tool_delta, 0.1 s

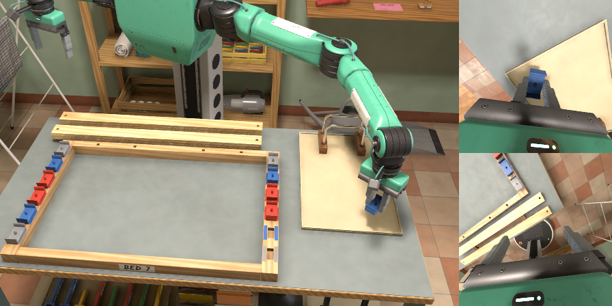R -527 691 1277, 0 100 0, -89 0 46, 110. L 382 925 867, 0 100 0, -72 0 69, 29. Base. Camera 1012, 0 65 76, 100 0 0

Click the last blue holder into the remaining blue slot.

R500500500500500500500 L541529485500500486471 B500500500
